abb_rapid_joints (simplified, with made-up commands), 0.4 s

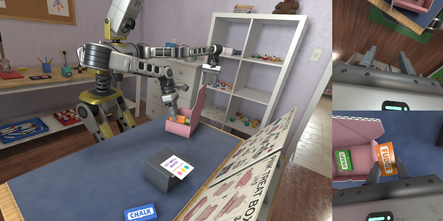R joints 103 40 -110 105 -103 65 62, 506 -149 133, 36 4 -93, 13 -99 0, 39. L joints 95 31 -81 61 -92 103 -60, 567 234 225, 0 0 -100, -100 0 0, 56. Torso joints 342. Base. Camera 737 -869 494, -33 85 -41, 91 41 11
T_ROB_R: MoveAbsJ [103.1,39.9,-110.1,105.5,-102.6,65.3,61.9], v10, fine, tool0;
T_ROB_R: g_MoveTo 38.6;
T_ROB_L: MoveAbsJ [95.0,30.8,-80.7,60.8,-92.0,102.6,-59.7], v10, fine, tool0;
T_ROB_L: g_MoveTo 55.8;
Set_torso [341.8];
Set_base [0.0,0.0,0.0];

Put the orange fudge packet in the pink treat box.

T_ROB_R: MoveAbsJ [99.5,23.0,-108.0,98.7,-105.7,69.1,79.1], v300, fine, tool0;
T_ROB_R: g_MoveTo 36.5;
